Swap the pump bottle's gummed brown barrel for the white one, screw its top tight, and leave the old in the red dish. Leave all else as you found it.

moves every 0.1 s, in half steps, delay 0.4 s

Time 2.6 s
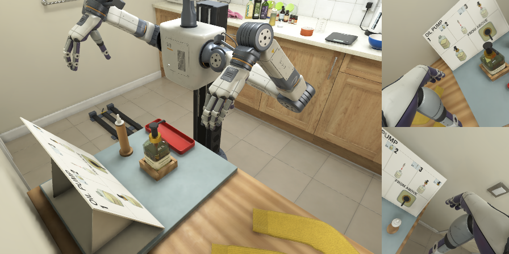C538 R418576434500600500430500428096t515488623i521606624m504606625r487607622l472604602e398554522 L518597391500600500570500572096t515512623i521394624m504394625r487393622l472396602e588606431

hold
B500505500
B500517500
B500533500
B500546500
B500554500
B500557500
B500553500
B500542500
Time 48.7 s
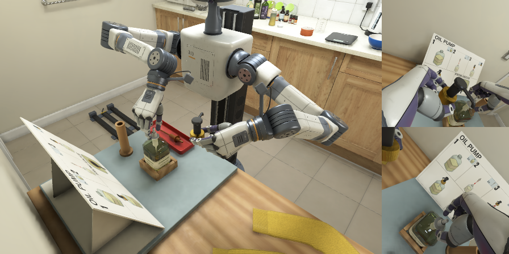C538 R468621401500600499456499410025t515519624i515575626m507545571r490540564l479540557e423572487 L503606377424539553557500582021t514478624i515430625m506455562r490457556l478458551e615628413

R486502514479514472500 L491500505
R483510515477514471500 L480502511
R485510515477514471500 L463502522502498501500
R485510515477514471500 L448502533
R485510515478514469500 L438504540504498502500
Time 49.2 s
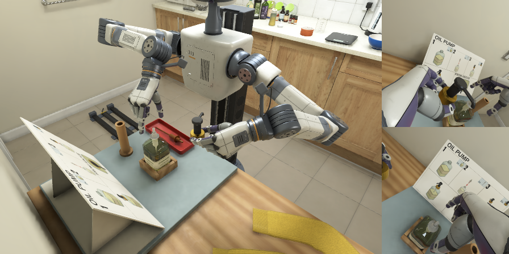C538 R466613402511599489450496414059t515496624i515598626m507543574r490540566l479540559e419570491 L503606377424539553557500582021t514478624i515430625m506455562r490457556l478458551e615628413

R485512515477514471500 L434504540
R488512514480514475500 L442504535501500503500e507368477
R491510511483510478500 L454502529501500503500e501334483
R492506510486508481500 L460504525
R492504510486510481500 L458502524502498501500
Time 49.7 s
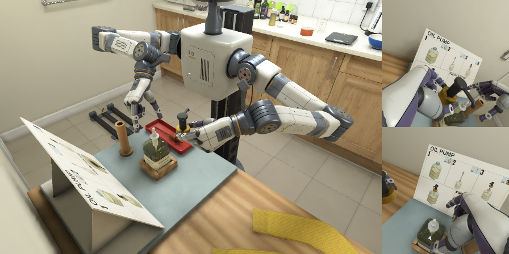C538 R463615405533589467438494422059t515496624i515598626m507543574r490540566l479540559e407580501 L492607385423537552556499583021t514478624i515430625m506455562r490457556l478458551e615620410

R489512511483512478500 L452508528502498501500
R489514511480512475500 L448510533502500501500
R488520513479514472500 L453516537502500501500
R494528508482512475500 L463518532
R503538499489508485500 L476516522
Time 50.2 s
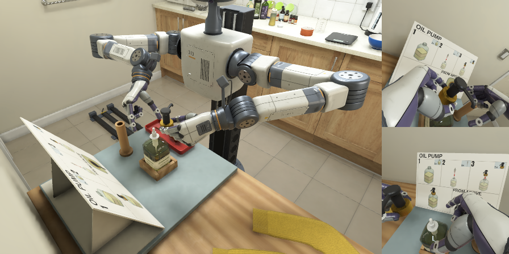C538 R461617407544575451430496429059t515496624i515598626m507543574r490540566l479540559e401589509 L480608392423536552556499583021t514478624i515430625m506455562r490457556l478458551e612587405

R511546489 L485512515
R514544486 L493506506
R510532491
R503516497 L500500500
hold
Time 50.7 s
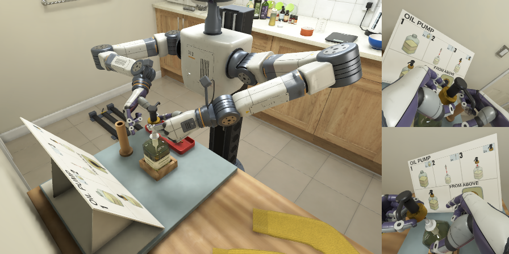C538 R460623408552558437423500436059t515496624i515598626m507543574r490540566l479540559e398604515 L470612399423535553556498583021t514478624i515430625m506455562r490457556l478458551e597566402

R500500500
L500500500
Rt500501500
R503504499t500503500i500498500 L500508500
R503510497t500509501i500492501m500500498r500500498l500500499 L498524499498502499500
